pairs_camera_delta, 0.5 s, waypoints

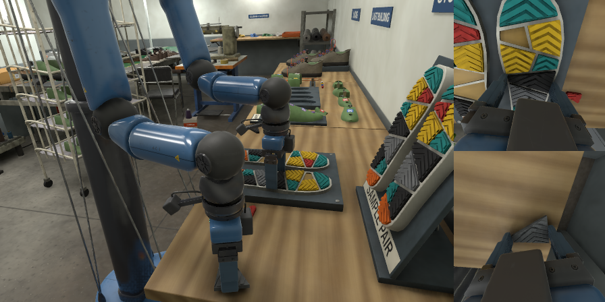R 2 210 547, 5 91 41, 7 40 -91, 76. L 132 65 804, 7 92 40, -37 39 -84, 89. Base. Camera 432, -5 -91 -41

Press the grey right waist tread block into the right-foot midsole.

R: position x=+1 y=-24 z=-12 rotation rx=+0.1 ry=-0.1 rz=+0.2 grip=-10 | L: position x=-1 y=-1 z=+0 rotation rx=+0.7 ry=-0.5 rz=+1.0 grip=+5 | base forward=+0 left=+0 turn_left=+0.0
